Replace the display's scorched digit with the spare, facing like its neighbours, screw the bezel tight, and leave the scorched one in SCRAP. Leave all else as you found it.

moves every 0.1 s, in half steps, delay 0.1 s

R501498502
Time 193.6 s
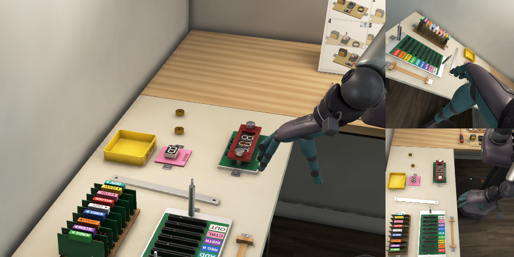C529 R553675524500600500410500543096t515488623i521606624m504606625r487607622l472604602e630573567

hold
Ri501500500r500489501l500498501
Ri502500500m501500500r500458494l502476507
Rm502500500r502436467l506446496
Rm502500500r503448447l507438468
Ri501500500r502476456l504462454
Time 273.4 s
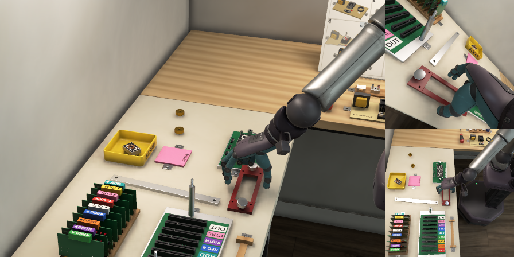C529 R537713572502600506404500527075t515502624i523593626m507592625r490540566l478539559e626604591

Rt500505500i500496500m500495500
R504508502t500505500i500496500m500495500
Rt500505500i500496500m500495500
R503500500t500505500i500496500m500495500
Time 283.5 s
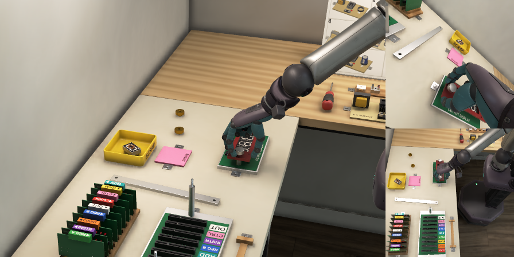C529 R537707596500600500404500527038t515523625i524571626m508580627r491540565l479539559e634601599

R529500538m499492498
R534502532i497492499m499493499
R531502513i497487498m499496499
R525502495i498485498
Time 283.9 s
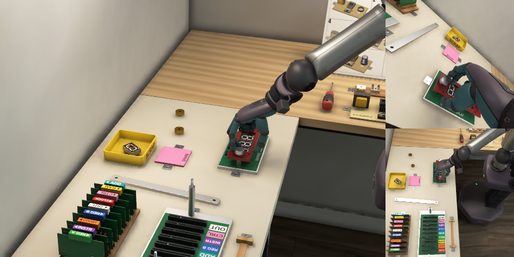C529 R541706602500600500404500527039t515523625i525581626m507573626r491540565l479539559e638600601

R511500478i499489498
R502502467
R491502458i501498500
R483502452i501503501
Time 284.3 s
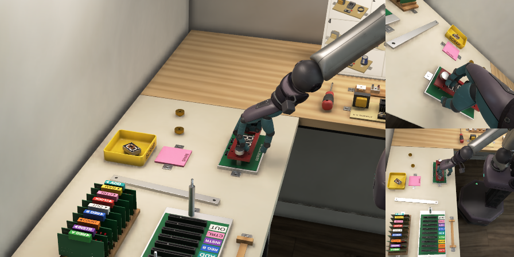C529 R544707601500600500404500528029t515523625i521563624m506571625r491540565l479539559e640600601

R476502455i502508502
R469500456i503511503
R464500460i503514503
R462500466i503516503m504511504
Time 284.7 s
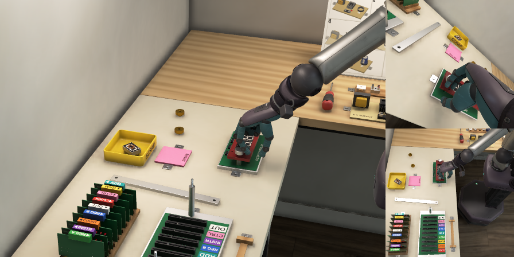C529 R542707597501600501405500530022t515523625i522559623m503561622r491540565l479539559e637600599

R475508495i500506501m503516505
R487506516i499500500m503519507
R501504536i499497500m502517505
R507498541m501508502
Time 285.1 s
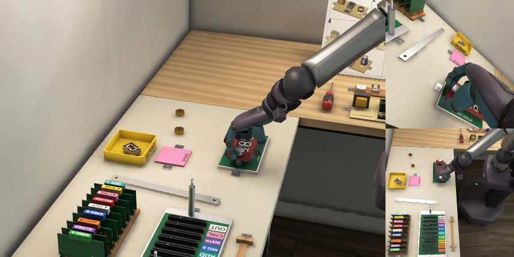C529 R537707592500600500404500527035t515523625i524573626m508572625r491540565l479539559e634601598

R497498534
R482502522m498495499
R480502514m498492498
R488502505m498492498
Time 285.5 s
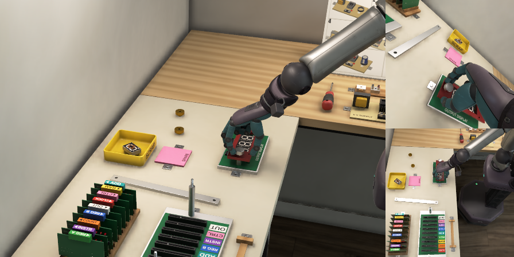C529 R536707598500600500404500527037t515523625i524571626m508579627r491540565l479539559e633601600

hold
hold
hold
R516496497
R530494496
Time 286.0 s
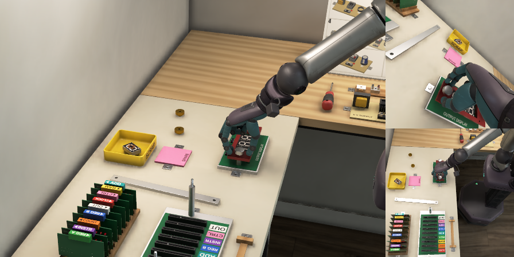C529 R534707599500600500404500527033t515523625i524571626m506571625r491540565l479539559e631601600

R536494506
R535496520
R534500529i499496499
R534502526i498492499
